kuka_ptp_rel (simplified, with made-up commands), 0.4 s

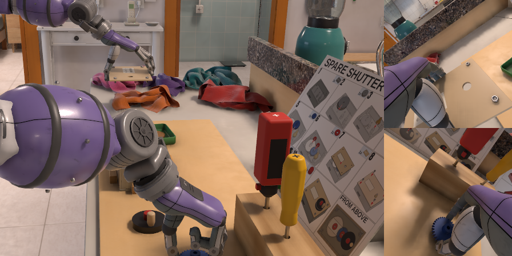R joints 123 71 -109 108 -128 49 -120, 549 -325 29, 0 0 -100, 100 -9 0, 26, tips 15 18 125, 16 74 125, 6 44 70, -10 40 62. L joints 74 95 -46 110 79 -44 23, 500 430 132, 11 -4 -99, -99 0 -11, 96, tips 14 16 120, 22 -112 120, 5 -113 121, -12 -112 119. Torso joints 355. Base. Camera 414 -905 445, 19 92 -33, 98 -19 3

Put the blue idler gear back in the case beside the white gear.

R: PTP_REL {A1 0.31, A2 0.14, A3 0.21, A4 0.19, A5 0.43, A6 0.37, A7 -0.35}
R: GRIP(10.9)
R: SET_middle({middle_x 0.0, middle_y 0.0, middle_z -3.5})
R: SET_ring({ring_x 0.0, ring_y 1.0, ring_z -3.1})
